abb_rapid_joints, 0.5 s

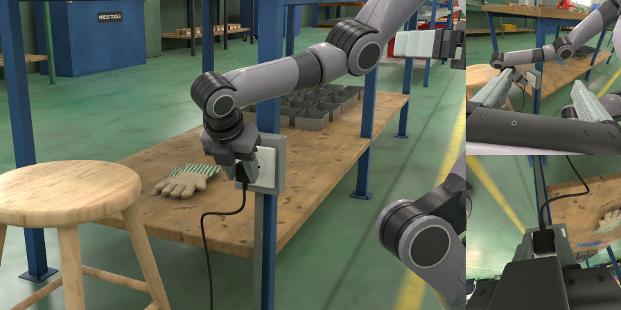R joints 38 5 -18 45 -6 -109 -39, 444 -319 465, -40 -41 -82, 72 -70 -1, 35. L joints 3 22 -12 119 -80 71 -68, 334 56 733, 1 -100 -9, -99 0 -11, 94. Torso joints 142. Camera 782 579 794, -32 -90 -29, -94 33 1
T_ROB_R: MoveAbsJ [38.3,5.2,-18.1,44.7,-5.9,-109.0,-39.0], vmax, fine, tool0;
T_ROB_R: g_MoveTo 35.0;
T_ROB_L: MoveAbsJ [2.6,22.2,-12.0,119.3,-80.2,71.2,-67.5], vmax, fine, tool0;
T_ROB_L: g_MoveTo 94.0;
Set_torso [141.6];

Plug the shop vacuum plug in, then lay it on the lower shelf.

T_ROB_R: MoveAbsJ [16.8,6.4,-11.0,85.0,2.3,-104.6,-38.3], vmax, fine, tool0;
T_ROB_R: g_MoveTo 25.5;
